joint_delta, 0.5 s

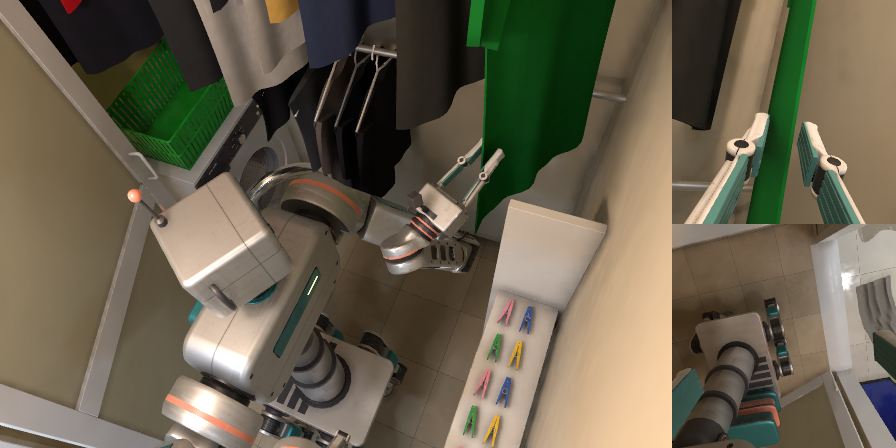R joints -15 130 53 120 -79 116 -163, 339 -289 1301, 0 0 -100, 0 -100 0, 144. L joints 60 12 -32 138 -31 -128 45, 413 390 1498, 38 84 38, 91 -42 2, 28. Torso joints 360. Camera 552 -280 2381, -35 40 -85, 89 42 -17

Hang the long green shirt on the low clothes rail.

L292534421501373491682491
